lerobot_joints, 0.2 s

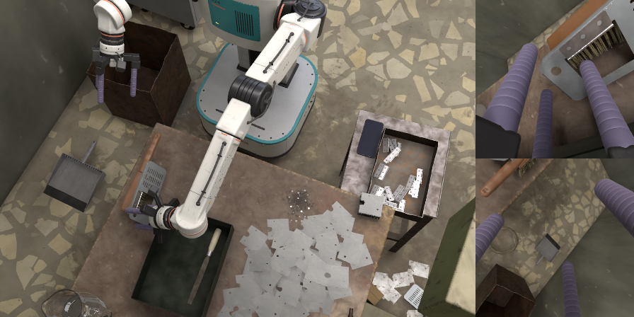R joints 170 44 36 123 -58 -60 158, 582 -188 1029, 65 10 -76, 74 14 65, 115. L joints 106 -5 -6 35 92 -85 74, 851 3 830, 14 -82 -55, -91 12 -41, 58. Torso joints 530. Camera 1058 568 2361, -31 -22 -93, -44 90 -7
{"right_j1.pos": 170.2, "right_j2.pos": 44.1, "right_j3.pos": 35.5, "right_j4.pos": 123.5, "right_j5.pos": -58.3, "right_j6.pos": -59.6, "right_j7.pos": 158.1, "right_grip.pos": 99, "left_j1.pos": 106.5, "left_j2.pos": -5.0, "left_j3.pos": -6.0, "left_j4.pos": 35.4, "left_j5.pos": 92.3, "left_j6.pos": -84.5, "left_j7.pos": 74.4, "left_grip.pos": 50, "t1.pos": 530.5}

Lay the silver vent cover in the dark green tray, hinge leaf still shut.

{"right_j1.pos": 170.2, "right_j2.pos": 44.1, "right_j3.pos": 35.6, "right_j4.pos": 123.5, "right_j5.pos": -58.3, "right_j6.pos": -59.6, "right_j7.pos": 158.1, "right_grip.pos": 99, "left_j1.pos": 105.2, "left_j2.pos": -5.6, "left_j3.pos": -5.9, "left_j4.pos": 33.7, "left_j5.pos": 92.0, "left_j6.pos": -83.9, "left_j7.pos": 74.8, "left_grip.pos": 50, "t1.pos": 530.6}
